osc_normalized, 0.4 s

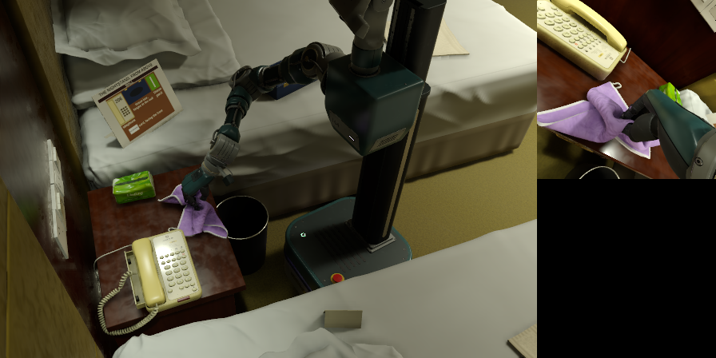R 486 -181 30, 0 0 -100, 98 -18 0, 0, tips 14 39 125, 22 51 126, 3 49 126, -12 47 122, -27 49 110. Base. Camera 791 814 1212, -34 -60 -72, -87 49 -1

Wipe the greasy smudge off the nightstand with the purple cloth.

[0.000, 0.000, 0.000, 0.000, 0.000, 0.000, 0.63, -0.040, -0.364, 0.151, 0.019, 0.265, 0.082, -0.012, 0.217, 0.041, -0.007, 0.151, 0.000, -0.003, 0.144, 0.001, 0.000, 0.000, 0.000]
